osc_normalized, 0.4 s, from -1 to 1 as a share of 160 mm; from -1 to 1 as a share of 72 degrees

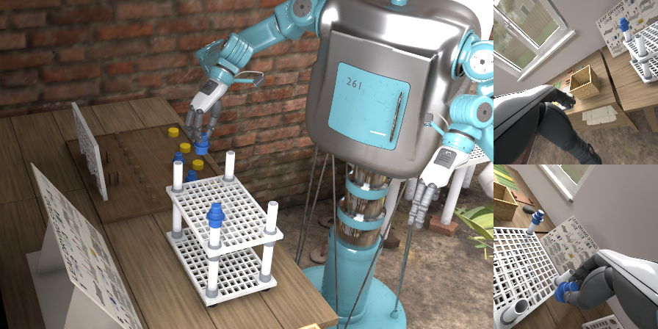R 453 -277 301, 7 -1 -100, 99 -12 7, 16, tips 15 31 124, 21 61 126, 4 62 125. L 387 272 309, 0 0 -100, -100 0 0, 96, tips 15 12 123, 21 -106 124, 4 -106 125. Base. Camera 1481 524 1037, -71 -46 -53, -58 81 7

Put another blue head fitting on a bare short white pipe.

[0.206, 0.658, 0.156, -0.004, 0.035, 0.249, 0.97, 0.000, 0.000, 0.000, 0.000, 0.000, 0.000, 0.000, 0.000, 0.000, 0.000, 0.000, 0.000, 0.000, 0.000, 0.000, -1.00, 0.000, 0.000, 0.000, 0.000, 0.000, 0.000, 0.000, 0.000, 0.000, 0.000, 0.000, 0.000]
